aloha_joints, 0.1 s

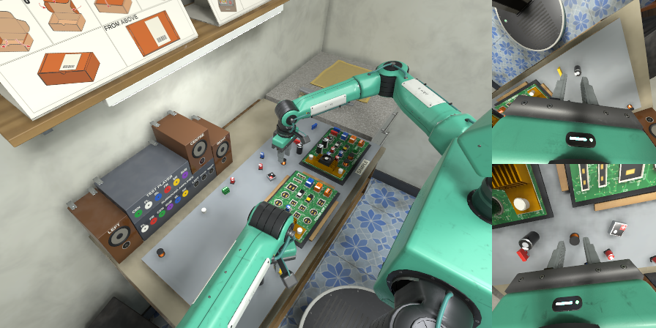R joints 88 44 -99 98 -93 80 -125, 603 -229 58, 0 0 -100, 0 100 0, 37. L joints 96 59 -90 142 -84 91 -138, 362 217 168, 0 0 -100, 66 75 0, 29. Torso joints 647. Base. Camera 199 467 867, 45 -52 -73, -78 -62 -4
[1.671, 1.025, -1.565, 2.474, -1.468, 1.588, -2.407, 0.26, 1.540, 0.769, -1.731, 1.714, -1.620, 1.395, -2.186, 0.33, 0.647, 0.000, 0.000, 0.000]

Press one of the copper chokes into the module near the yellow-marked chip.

[1.670, 1.025, -1.565, 2.474, -1.468, 1.588, -2.408, 0.26, 1.540, 0.769, -1.732, 1.715, -1.624, 1.393, -2.184, 0.33, 0.647, 0.000, 0.000, 0.000]
